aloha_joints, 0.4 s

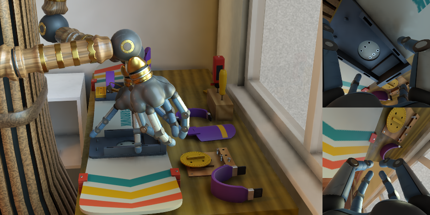R joints -14 -37 11 133 -2 -72 26, 384 -291 191, 42 -9 -90, 85 -30 43, 31, tips 0 -25 179, 25 0 179, 0 25 179, -25 0 179. L joints -26 -15 -23 107 -7 -92 -41, 289 -51 80, 3 0 -100, -2 100 0, 161, tips 0 91 179, 144 0 159, 0 -90 179, -142 0 162. Torso joints 576. Base. Camera 264 -1424 743, 7 92 -38, 100 -8 -1
[-0.451, -0.255, -0.399, 1.862, -0.120, -1.605, -0.723, 0.83, 0.000, 0.091, 0.179, 0.144, 0.000, 0.159, 0.000, -0.090, 0.179, -0.142, 0.000, 0.162, -0.248, -0.648, 0.184, 2.319, -0.035, -1.254, 0.458, 0.16, 0.000, -0.025, 0.179, 0.025, 0.000, 0.179, 0.000, 0.025, 0.179, -0.025, 0.000, 0.179, 0.576, 0.000, 0.000, 0.000]

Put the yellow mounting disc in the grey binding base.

[-0.442, -0.345, -0.362, 2.028, -0.163, -1.593, -0.708, 0.83, 0.000, 0.091, 0.178, 0.147, 0.000, 0.157, 0.000, -0.091, 0.179, -0.147, 0.000, 0.157, -0.219, -0.398, 0.062, 2.234, -0.075, -1.599, 0.623, 0.16, 0.000, -0.026, 0.179, 0.026, 0.000, 0.179, 0.000, 0.025, 0.179, -0.026, 0.000, 0.179, 0.576, 0.000, 0.000, 0.000]
